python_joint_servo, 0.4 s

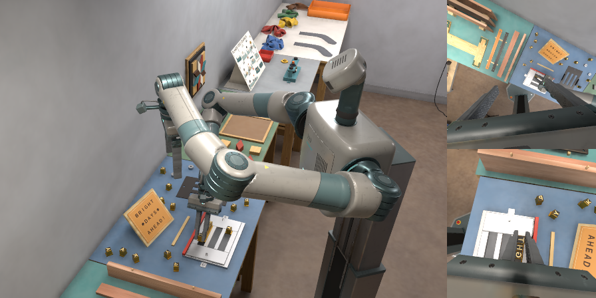R joints 64 56 -109 121 -137 45 -155, 458 -219 64, 21 31 -93, 83 -55 0, 19. L joints 107 1 -80 78 105 -103 81, 569 -103 544, 0 0 -100, 0 -100 0, 128. Torso joints 934. Base. Camera 729 989 1359, -23 -79 -57, -96 26 3
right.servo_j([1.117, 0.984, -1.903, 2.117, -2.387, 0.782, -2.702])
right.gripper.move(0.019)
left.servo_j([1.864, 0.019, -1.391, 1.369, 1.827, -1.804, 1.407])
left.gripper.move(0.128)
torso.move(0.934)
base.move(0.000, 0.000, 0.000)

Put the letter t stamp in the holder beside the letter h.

right.servo_j([1.069, 0.966, -1.904, 2.067, -2.428, 0.748, -2.697])
right.gripper.move(0.000)
